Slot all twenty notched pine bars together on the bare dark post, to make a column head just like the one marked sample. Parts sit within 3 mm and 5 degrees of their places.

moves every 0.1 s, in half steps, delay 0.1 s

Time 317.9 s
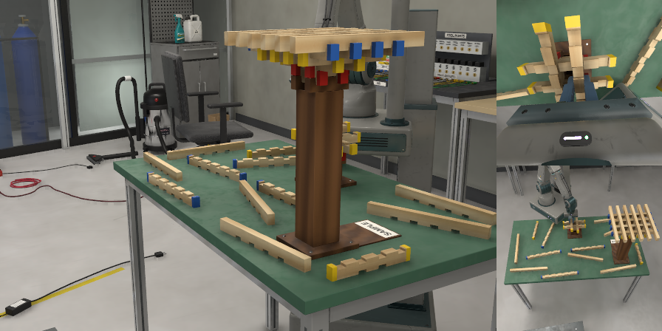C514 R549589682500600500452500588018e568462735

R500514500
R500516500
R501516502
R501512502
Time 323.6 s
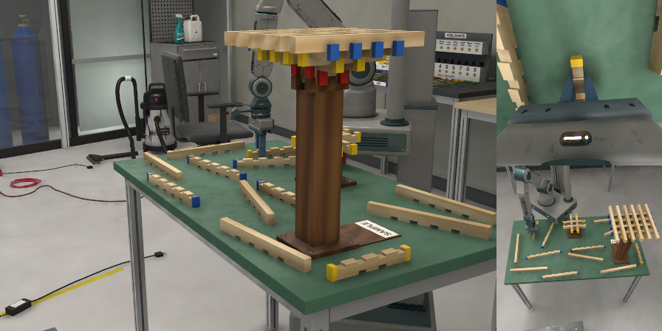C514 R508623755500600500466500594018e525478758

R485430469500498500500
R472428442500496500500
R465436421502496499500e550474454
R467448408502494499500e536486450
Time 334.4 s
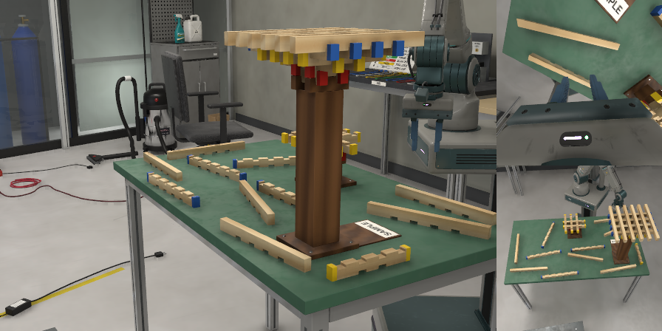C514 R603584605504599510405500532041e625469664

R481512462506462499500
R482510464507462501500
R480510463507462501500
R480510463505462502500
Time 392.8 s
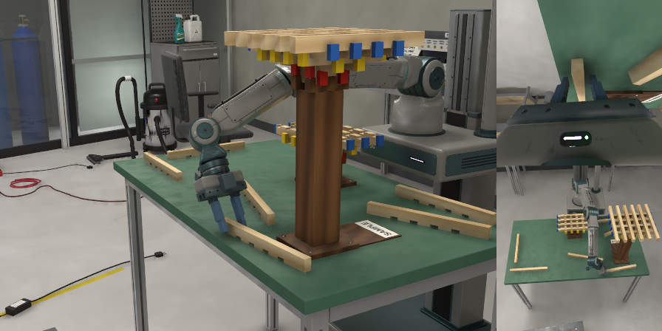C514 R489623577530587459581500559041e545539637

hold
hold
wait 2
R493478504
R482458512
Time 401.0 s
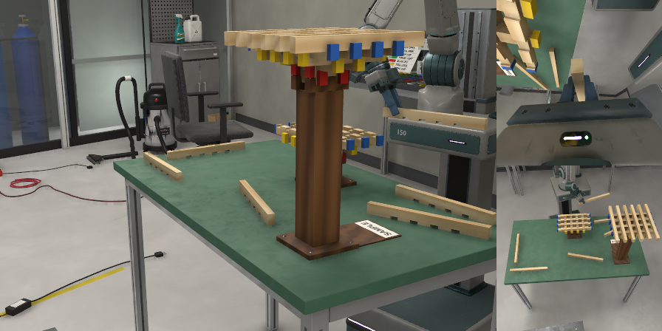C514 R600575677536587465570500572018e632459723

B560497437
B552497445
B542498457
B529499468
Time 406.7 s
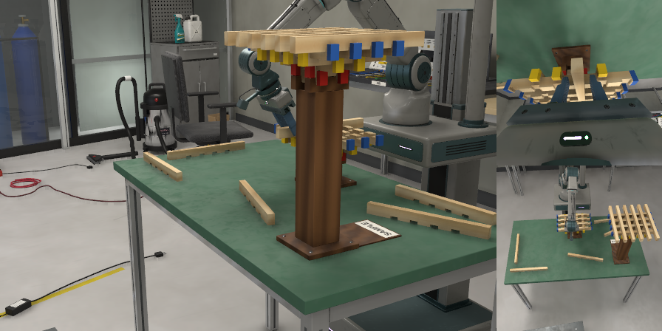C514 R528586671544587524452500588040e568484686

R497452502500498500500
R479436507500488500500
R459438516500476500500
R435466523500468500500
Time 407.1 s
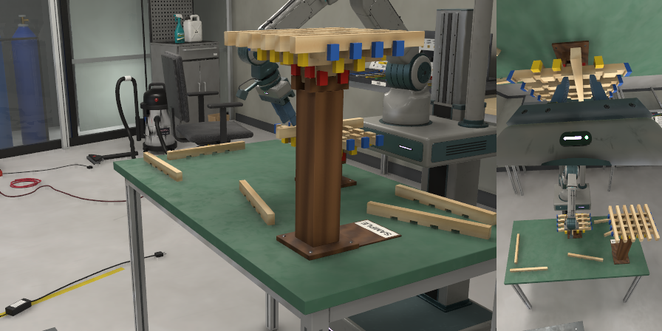C514 R526577671543587525449500586040e570481688

R421496526500462500500
R417516528500462500500
R419524527501462502500
R422526528501462502500e465542487
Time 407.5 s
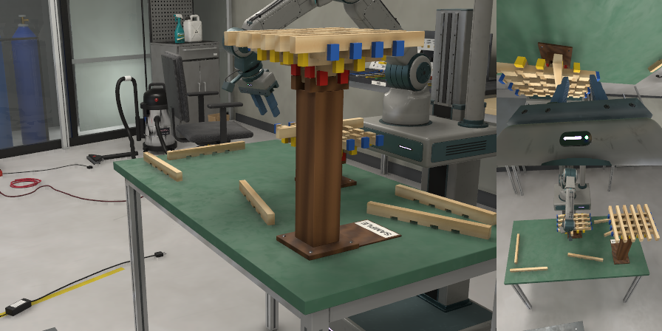C514 R511574676535587535429501570040e564486688

R422530525500460500500
R424532524500460500500
R424532524501462502500
R424532524499462503500
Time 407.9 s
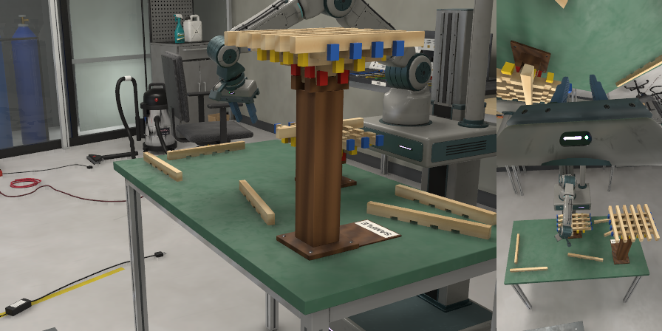C514 R495580682525586544412501547040e556495686

R423532522499460503500
R423532522499460503500
R423532522501462502500
R423532522500462500500
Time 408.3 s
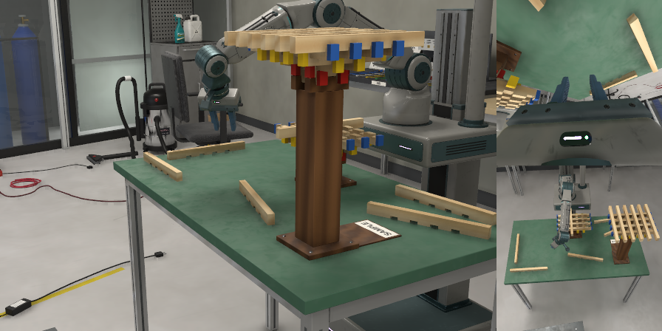C514 R479586686511587549402500521040e550504687

R425532521498462501500
R425532521499462503500
R422532520499460503500
R424534520501460502500
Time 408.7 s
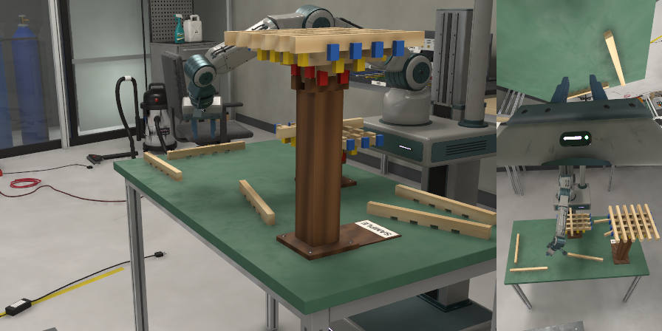C514 R463593691497587550400501494040e543513690

R424534520501462502500
R429538517499462503500
R434542516498464501500
R452540513498472501500
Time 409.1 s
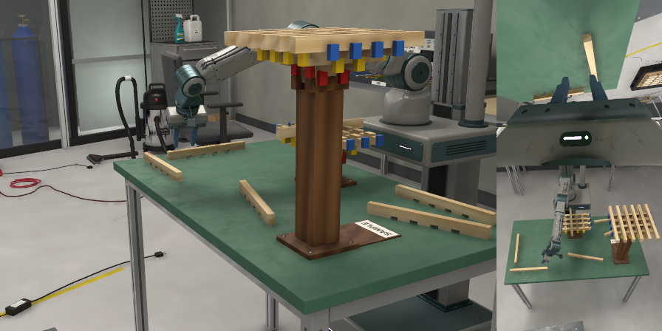C514 R447600695483586547406501466040e537524693

R472536507498482501500
R488520500499490503500
R496506500
hold
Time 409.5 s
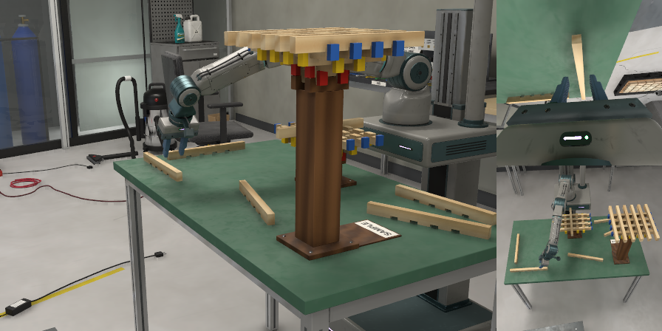C514 R440607697476587544412500452040e535530696

hold
R501524497
R500550496
R501564497
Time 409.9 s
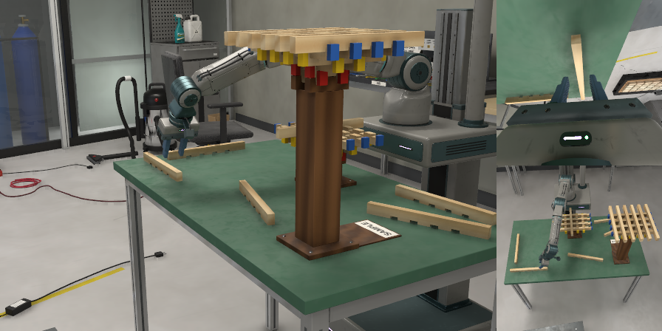C514 R440609697476587544412499452040e535531696

R500556500
R500542500
R500528500
R500514500
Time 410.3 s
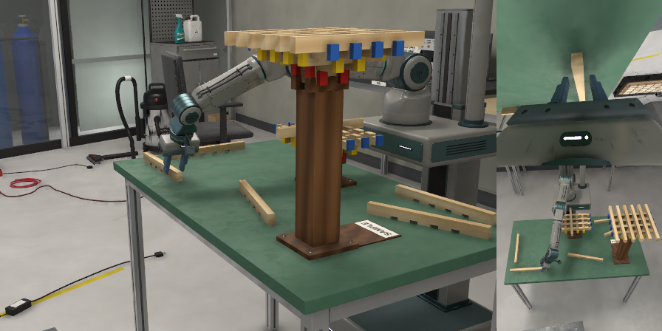C514 R440621696476587544412500452040e534539695

hold
hold
R500500500500500500460
hold
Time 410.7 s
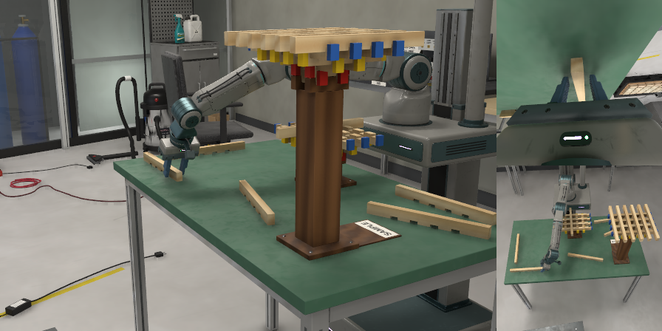C514 R440622696476587544412500452040e533541695

hold
hold
hold
hold
R502474499
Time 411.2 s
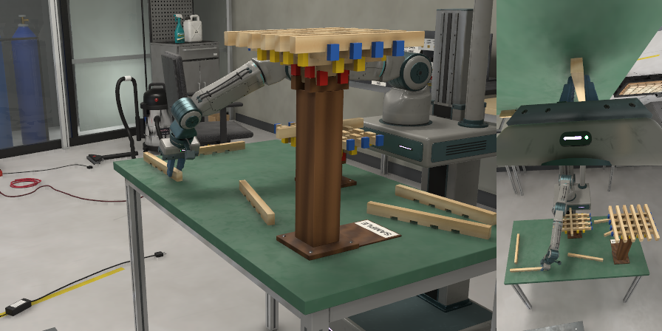C514 R440623696476587544412500452018e533541695

R503444498500502500500
R516414496500514500500
R529402491502526499500
R539396488502534499500
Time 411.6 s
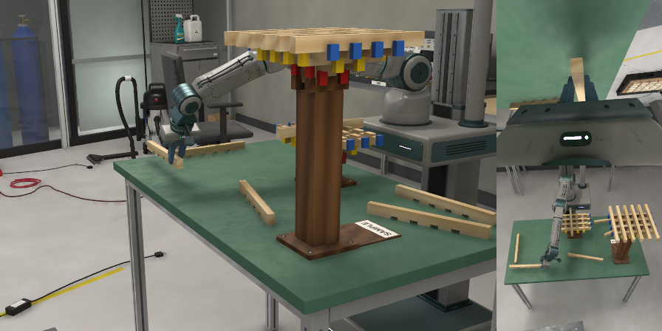C514 R442610696479587545409499458018e535533695

R547396485500538500500
R551400485500540500500
R555406483501540497500
R559416479501538497500
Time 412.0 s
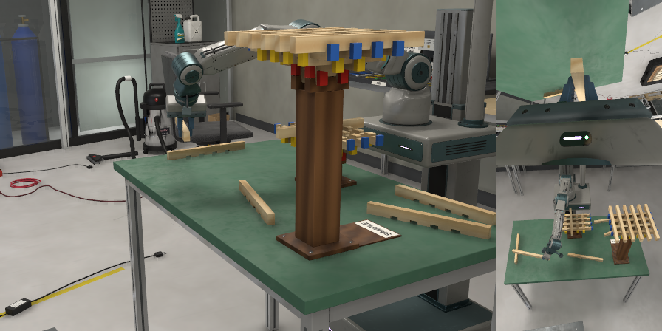C514 R452589692491587549401499484018e538522693

R565428477502538499500
R575442474502540499500
R583456468501540497500
R591472466501540497500
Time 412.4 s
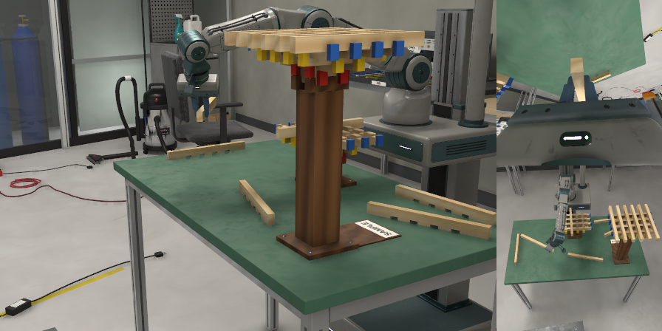C514 R466575687505587549401499512018e543512690

R598484462500538500500
R604492460500540500500
R606496459501540497500
R605500458501540497500
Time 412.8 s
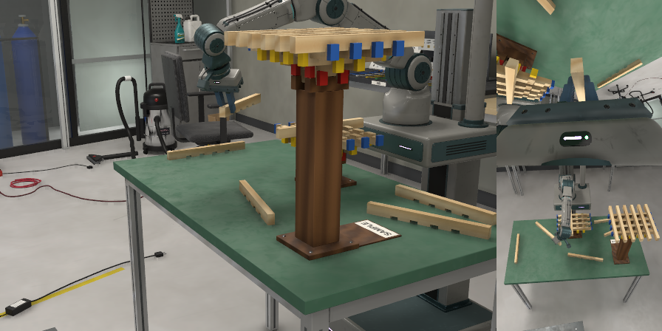C514 R486572679519587546408499539018e552500687

R606500457501538497500
R606500457502540499500
R606500457502540499500
R605502458499540498500
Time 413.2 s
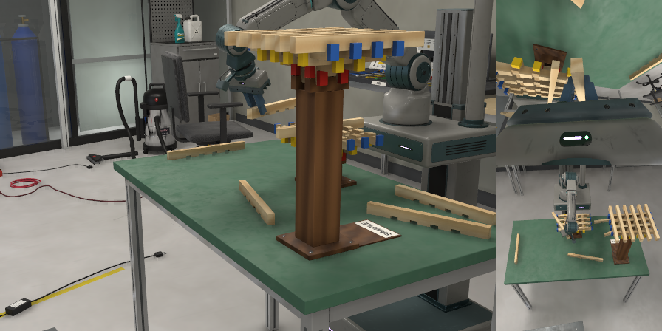C514 R508572671531587539423499563018e562490686

R603504459499538498500
R593516462499538498500
R581528464501536497500
R554538474501528497500
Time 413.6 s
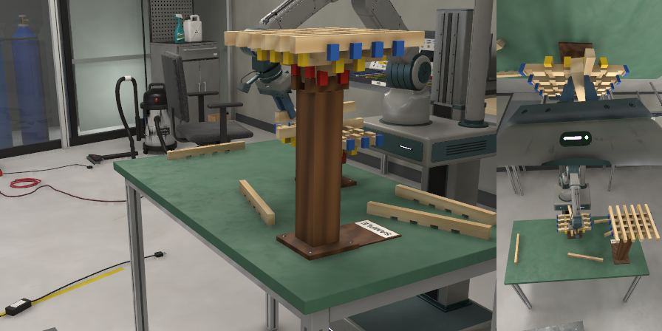C514 R528574662541587528443500582018e571482685

R527540487502516499500
R510528497500508500500
hold
hold
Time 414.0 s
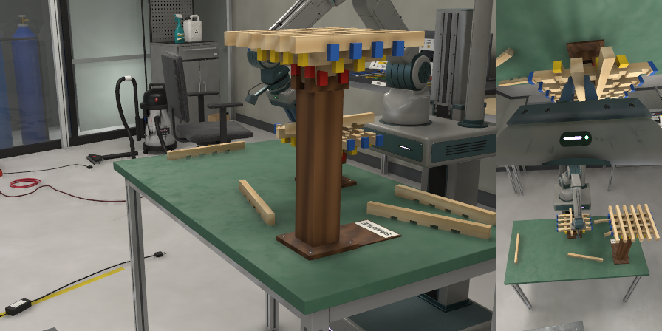C514 R534581660544587524452500588018e572482684

R500498500
R500500500
R500504500
R503510501
R503514501
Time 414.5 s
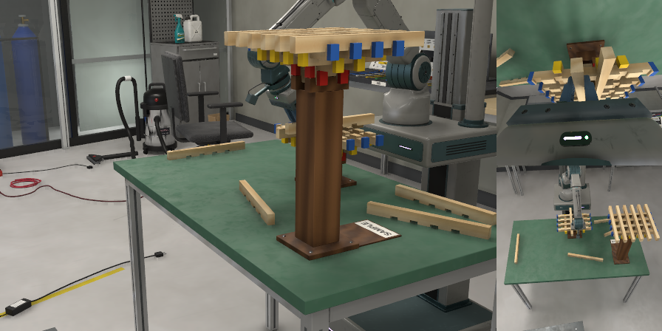C514 R534581660544587524452500588018e572482684

R503516501
R500514500
R500514500
R500510500
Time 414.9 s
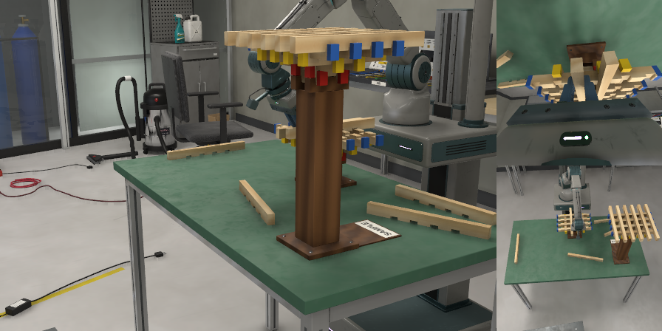C514 R534584660544587524452500588018e571483683

R500508500
hold
hold
hold
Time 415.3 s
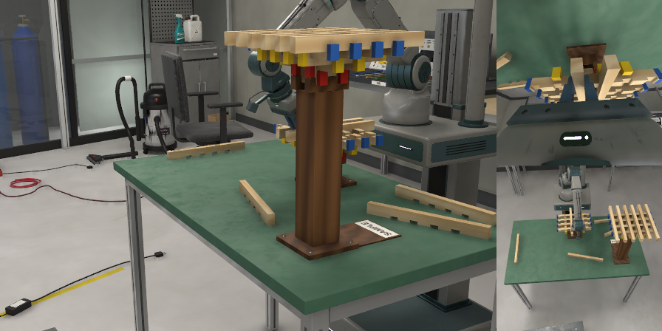C514 R534586660544587524452500588018e571484683

R500500500500500500522
hold
hold
hold
R500494500
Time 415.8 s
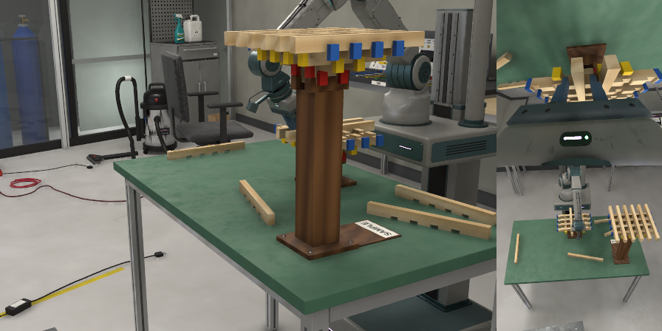C514 R534586660544587524452500588040e571484683

R501472502e512490500
R503446498500502500500
R516426484497510504500
R532424466497520506500
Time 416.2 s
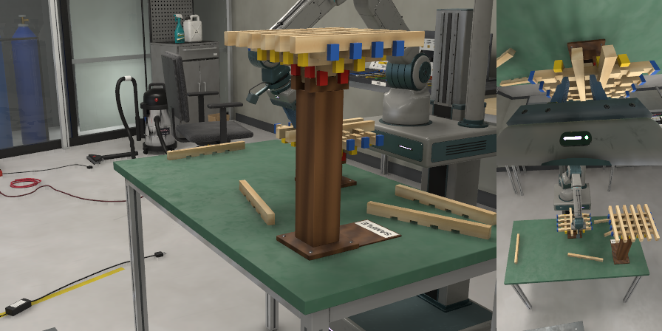C514 R535578659544587523453500588040e573482683

R554454445495526512500
R571494426496530514500
R578524418496534514500
R576534419496536514500
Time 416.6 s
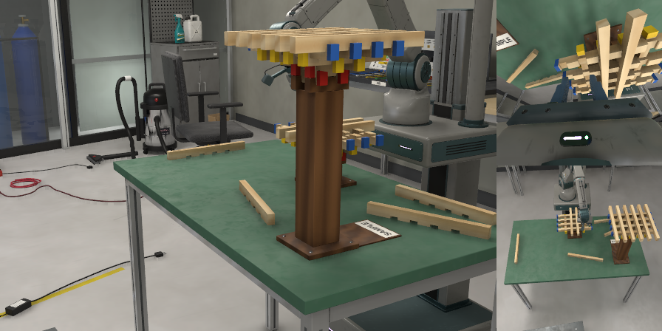C514 R547572647539591512471499596040e583474686

R575540421496536514500
R575540421497536515500
R574542422498536517500
R574542422500536516500
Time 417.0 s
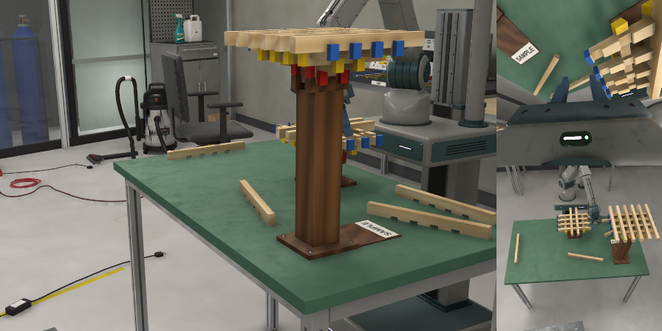C514 R562580630531595501498499600040e592472682

R573544425500534516500
R573544425502534515500
R573544425502536515500
R573544425503536514500e567528447
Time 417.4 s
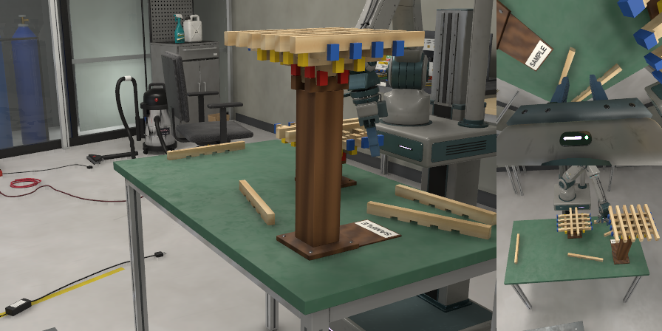C514 R578589614519598496523499597040e602474674

R574542427504536516500
R572542428506536515500
R568548430506536515500
R563552437507534512500
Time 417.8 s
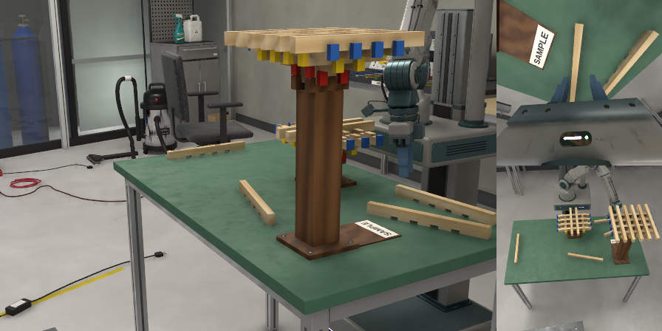C514 R593598598507600497547499588040e616481662

R548550455506526510500
R527540474504516507500
R510524490
hold
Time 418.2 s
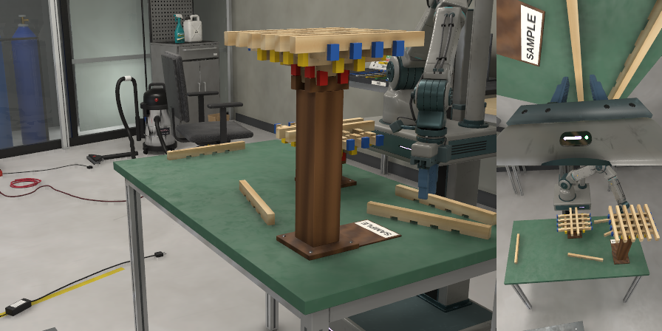C514 R601608590500600500561500579040e628492653

hold
hold
hold
hold
R496524500500502500500
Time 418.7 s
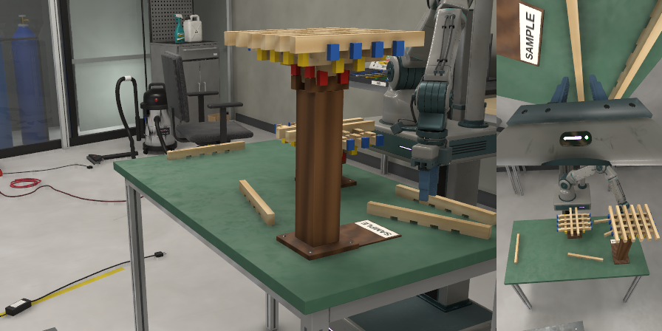C514 R602608590500600500561500579040e628493652

R494550501
R496562500
R498556501
R500544500
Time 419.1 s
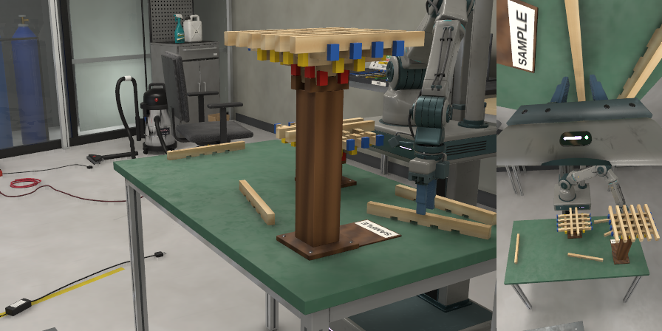C514 R601618590500600500562500579040e627498649

R500530500
R500514500
hold
hold
